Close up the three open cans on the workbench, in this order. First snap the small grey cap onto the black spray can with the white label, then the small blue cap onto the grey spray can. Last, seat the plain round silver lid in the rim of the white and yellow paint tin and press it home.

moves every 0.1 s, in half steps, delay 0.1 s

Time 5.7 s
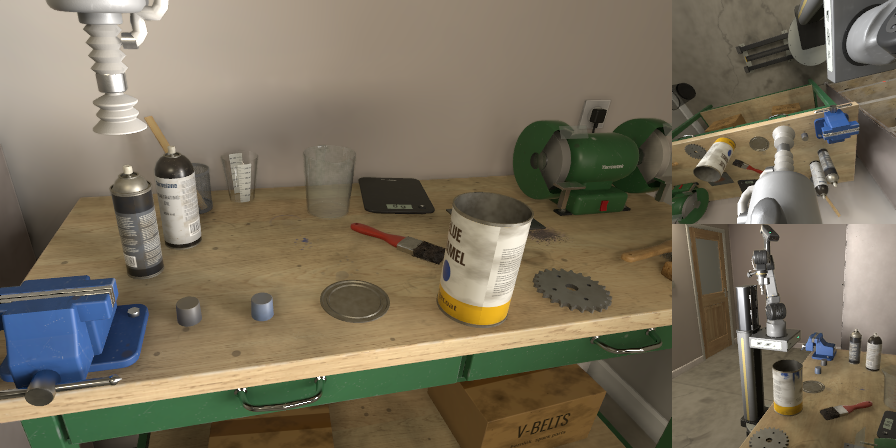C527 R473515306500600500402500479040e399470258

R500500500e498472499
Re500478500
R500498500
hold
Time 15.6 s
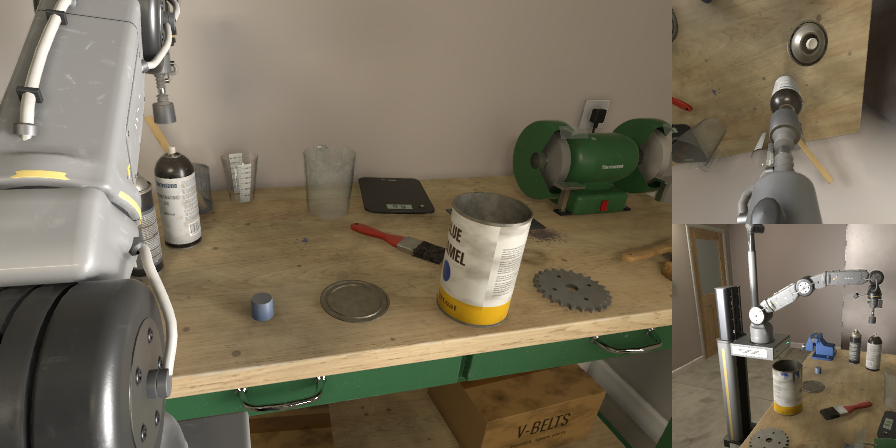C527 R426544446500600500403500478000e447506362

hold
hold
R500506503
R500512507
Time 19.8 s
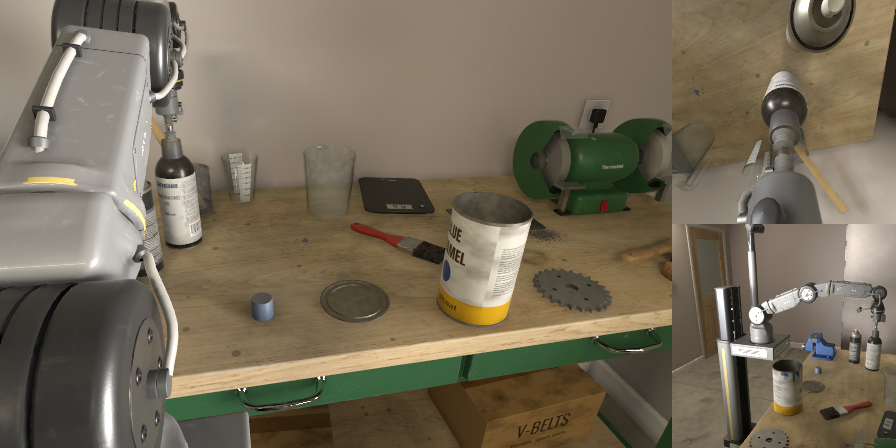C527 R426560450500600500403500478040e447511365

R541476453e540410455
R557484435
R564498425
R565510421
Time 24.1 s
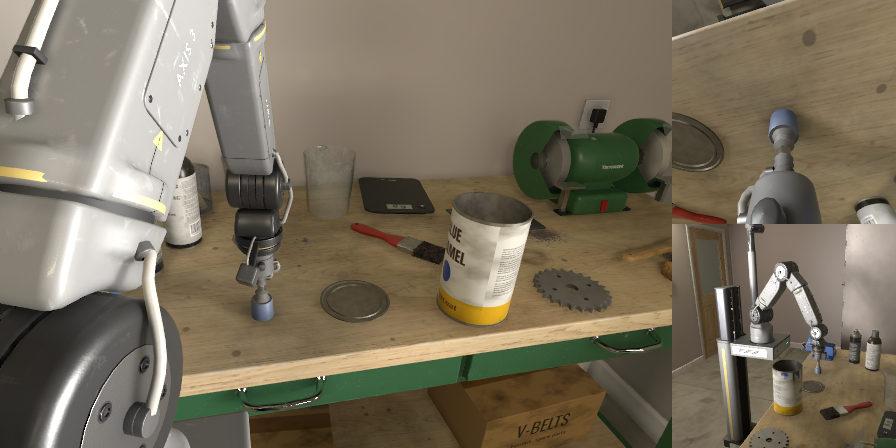C527 R474606394500600500403500478000e472483345

R488450506
R477432511
R463420517
R452414525
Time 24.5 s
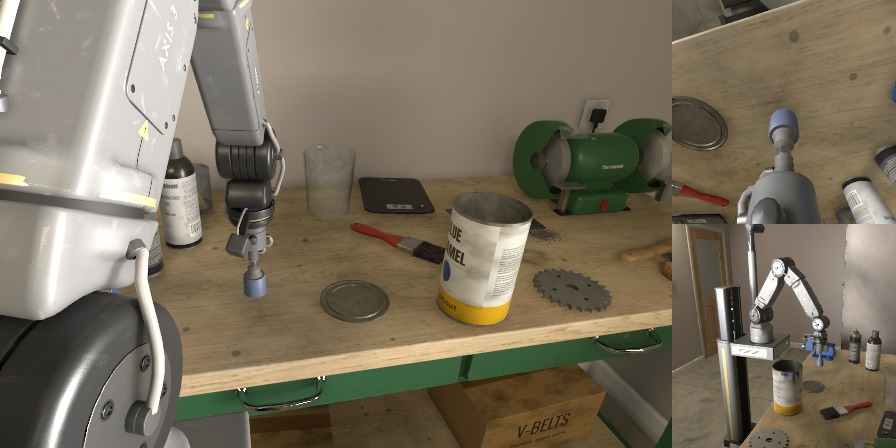C527 R469592396500600500403500478000e469477337

R446414530
R441418531
R437422533
R434424534
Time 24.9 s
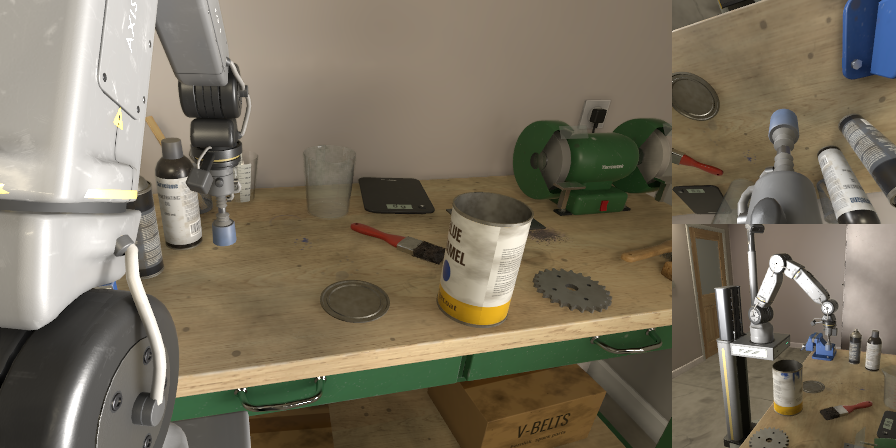C527 R456573403500600500403500478000e463473332

R431428537
R431432537
R429434537
R426434538
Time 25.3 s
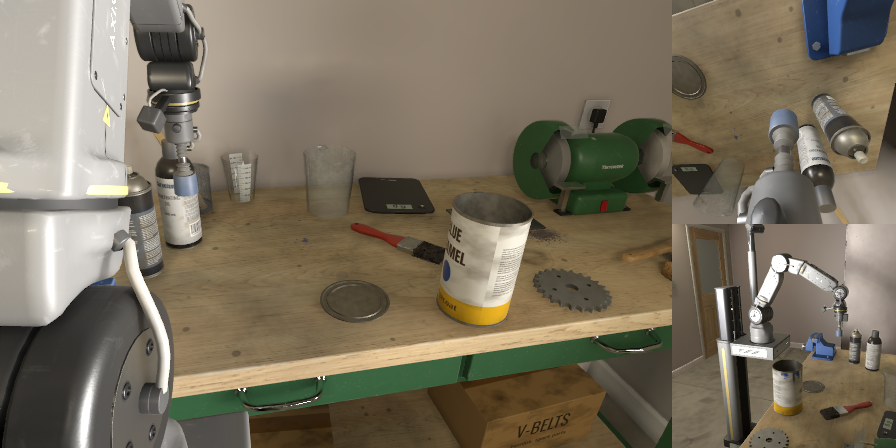C527 R440557411500600500403500478000e458474333

R424438541
R424444541
R427456539
R435468532
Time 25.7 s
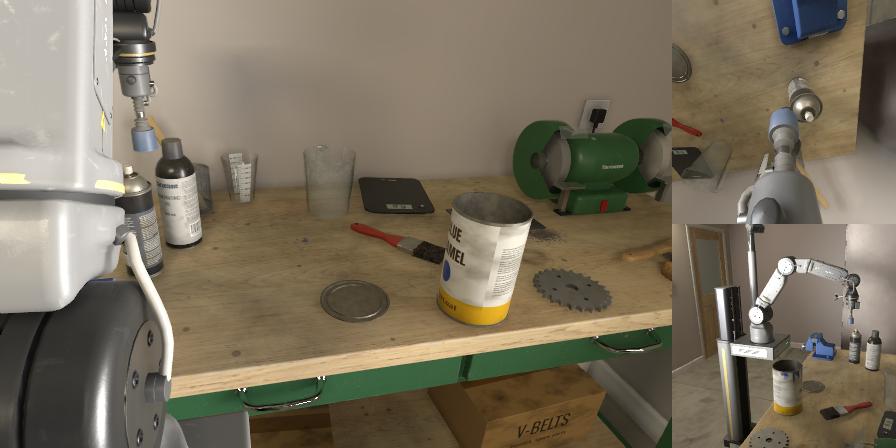C527 R423545420500600500403500478000e452479339

R454490523
R475506514
R491508506
hold
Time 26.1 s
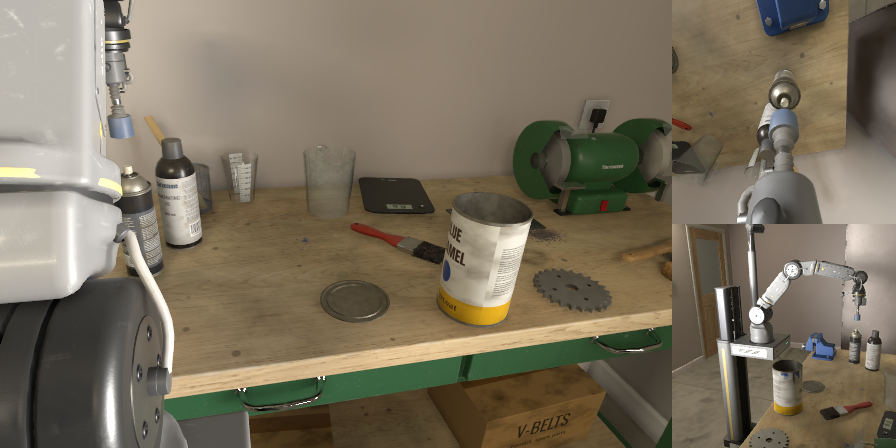C527 R416544424500600500403500478000e449482343

hold
R500500500
R500502500
R500508500
R500516500
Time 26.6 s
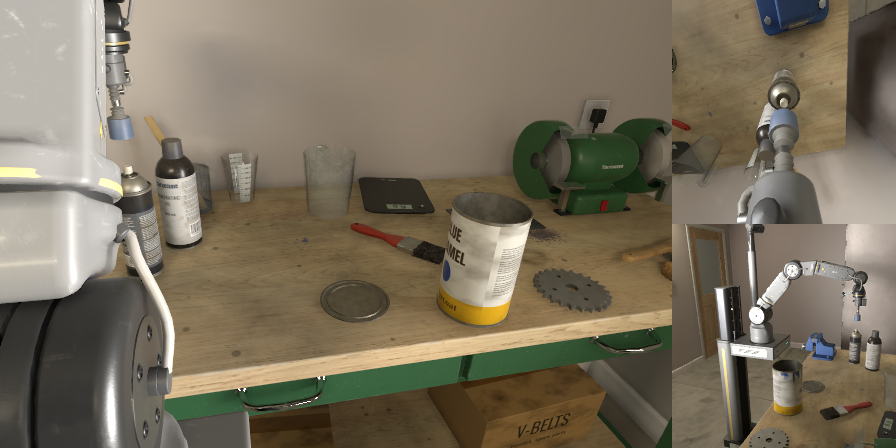C527 R416545423500600500403500478000e449482343

R500530500
R501542498
R501552498
R500554500
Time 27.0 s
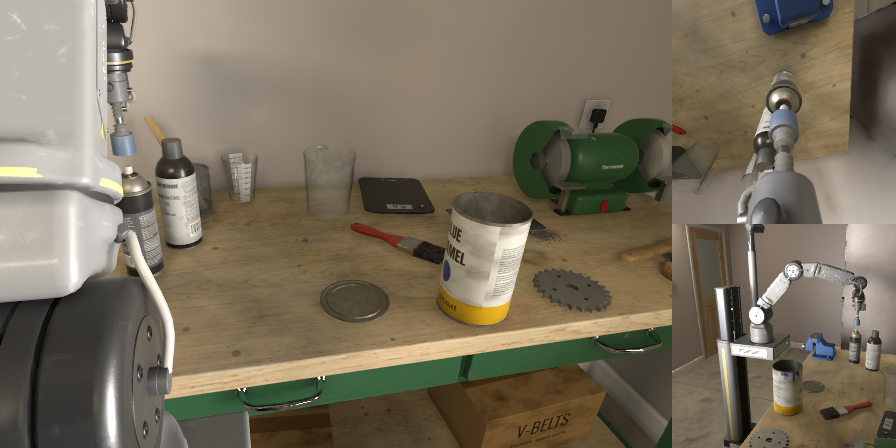C527 R417554423500600500403500478000e449484345

R500548500
R500538500
R500520500
hold
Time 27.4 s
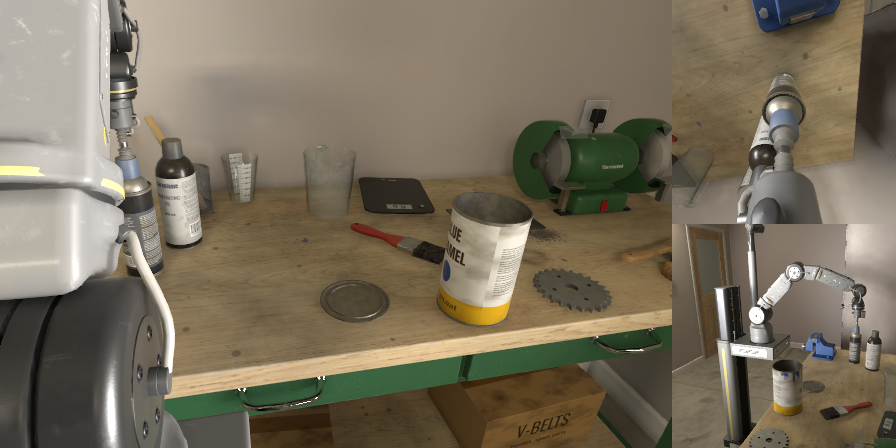C527 R416561423500600500403500478000e448485346

hold
R500514500
R500522500
R500532500
R500538500
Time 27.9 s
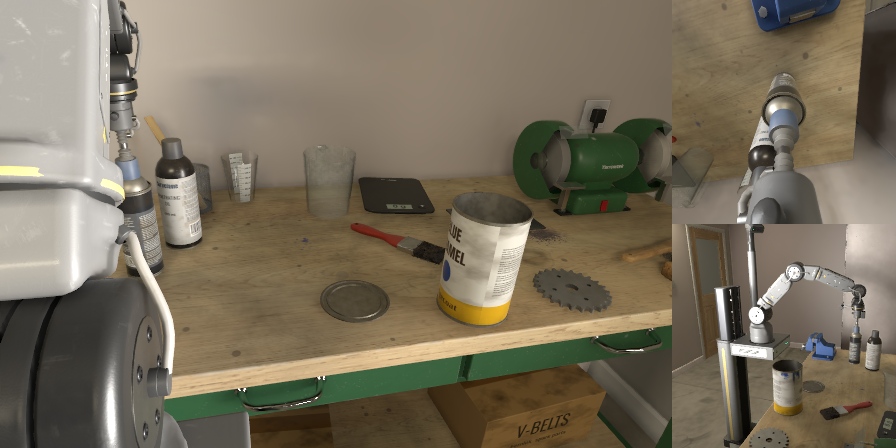C527 R416562423500600501403500478000e448485347

R500534500
hold
R500526500
R500516500
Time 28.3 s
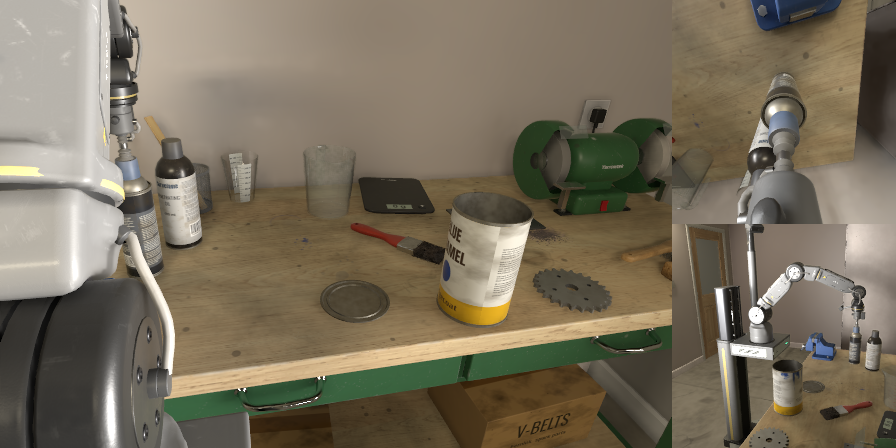C527 R416562423500600501403500478000e448486347

R500506500
R500498500
R500494500
R500490500
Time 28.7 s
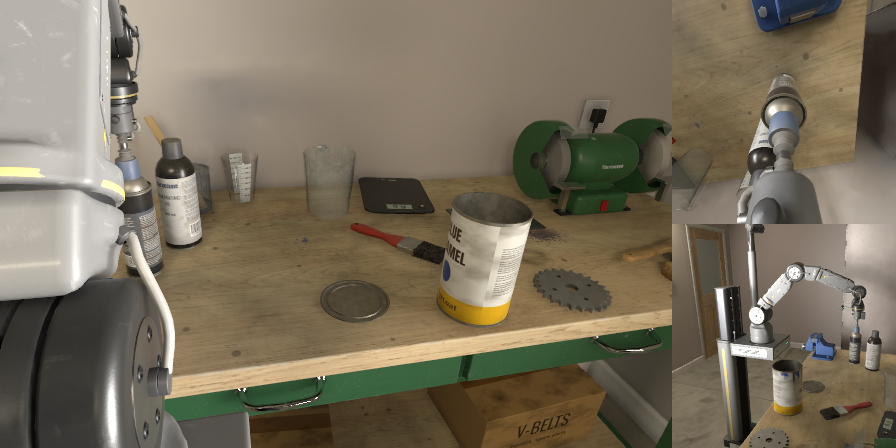C527 R416562423500600500403500478000e448485346

hold
hold
hold
R500502500
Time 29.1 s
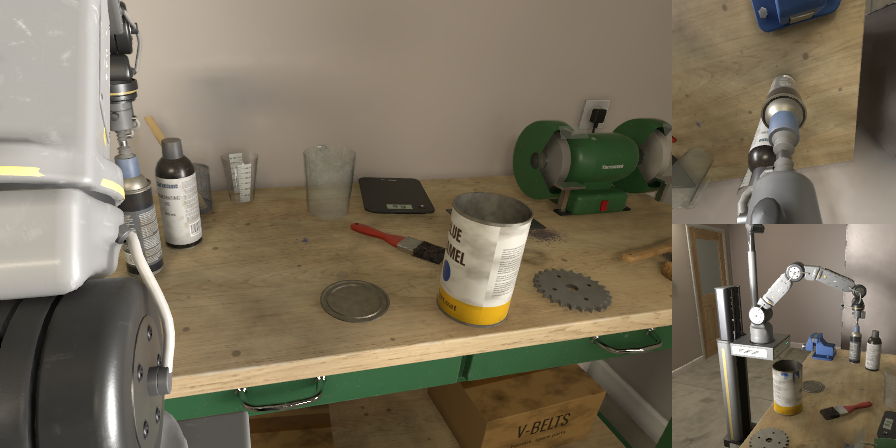C527 R416561423500600500403500478000e448485346

R500506500
R500508500
R500506500500500500530
hold
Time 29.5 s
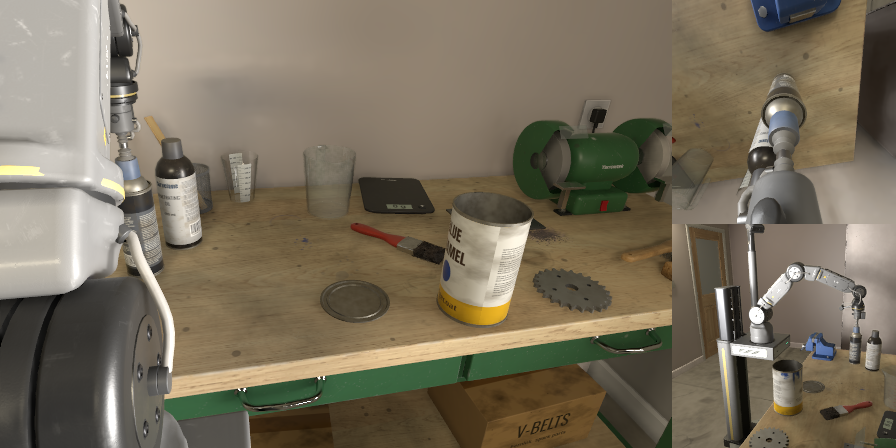C527 R416562423500600500403500478000e448485346

hold
hold
hold
hold
